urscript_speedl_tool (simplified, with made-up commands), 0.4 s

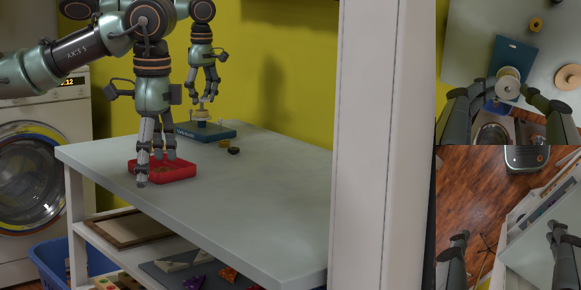R -103 344 1127, 0 100 0, 18 0 98, 126, tips 0 -75 146, 12 74 147, -12 74 147. L -43 398 1924, 0 100 0, -61 0 -79, 36, tips 0 27 145, 12 -26 146, -12 -27 147. Base. Camera 503, 0 27 96, 100 0 0

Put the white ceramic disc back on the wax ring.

right: speedl(in_tool([0.000, 0.000, 0.000, 0.00, 0.00, 0.00]), a=5)
right: rq_move(0)
right: set_thumb([0.000, 0.000, 0.000])
right: set_index([0.000, 0.000, 0.000])
right: set_middle([0.000, 0.000, 0.000])
left: speedl(in_tool([0.000, 0.003, 0.008, 0.00, 0.00, 0.00]), a=5)
left: rq_move(214)
left: set_thumb([0.000, 0.000, 0.000])
left: set_index([0.000, 0.000, 0.000])
left: set_middle([0.000, 0.000, 0.000])
set_base([0.000, 0.000, 0.000])
